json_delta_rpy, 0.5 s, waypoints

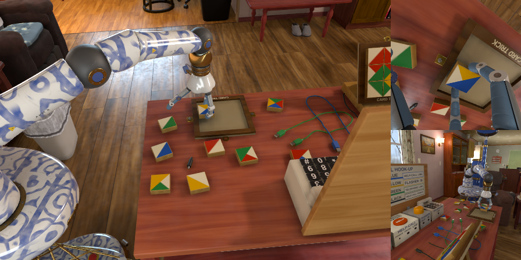R 513 466 827, -1 -1 -100, 98 18 -1, 109, tips 0 -112 126, 33 17 149, -33 17 149. Base. Camera 598 -259 1426, -11 71 -69, 99 11 -4

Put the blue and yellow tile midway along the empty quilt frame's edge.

{"arm": {"position": {"x": -0.4, "y": 0.2, "z": -11.2}, "grip": 0.66, "thumb": {"thumb_x": 0.0, "thumb_y": 0.5, "thumb_z": 0.1}, "index": {"index_x": -7.5, "index_y": -1.4, "index_z": -1.1}, "middle": {"middle_x": 7.5, "middle_y": -1.4, "middle_z": -1.1}}, "base": {"forward": -0.2, "left": 0.0, "turn_left": 0.0}}
